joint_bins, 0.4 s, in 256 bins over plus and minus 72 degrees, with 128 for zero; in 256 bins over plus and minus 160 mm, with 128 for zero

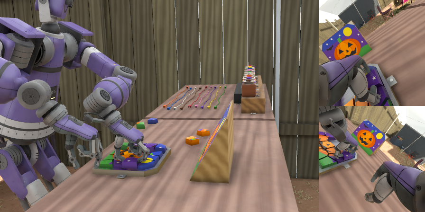R joints 81 100 -84 117 83 -29 1, 382 -402 938, 0 0 -100, 95 31 0, 23, tips 15 21 124, 15 73 126, 7 44 74, -10 40 66. L joints 83 -14 -94 75 26 -88 93, 437 -215 869, 0 0 -100, -100 -1 0, 26, tips 17 -19 107, 17 -75 108, 6 -45 63, -10 -42 56. Torso joints 468. Base. Camera 801 -1162 1252, -26 94 -20, 97 26 -6

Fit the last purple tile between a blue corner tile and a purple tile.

128 128 128 128 128 128 128 61 128 128 128 128 128 128 128 128 128 128 128 128 126 128 130 128 125 128 126 76 127 136 130 127 119 130 128 128 128 128 129 128 128 128 128 128
